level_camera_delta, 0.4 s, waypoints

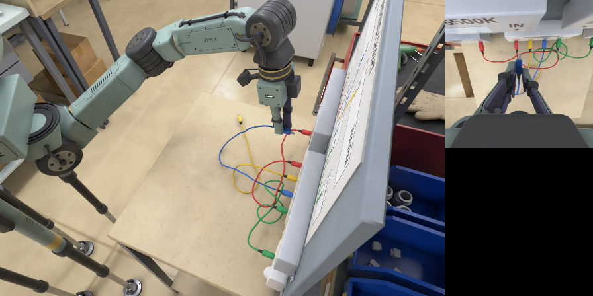R 116 507 434, 18 98 -9, -43 -1 -90, 11. Base. Camera 716, -4 81 59, 100 4 0

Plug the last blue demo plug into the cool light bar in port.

R522495491500493499495 B500500500
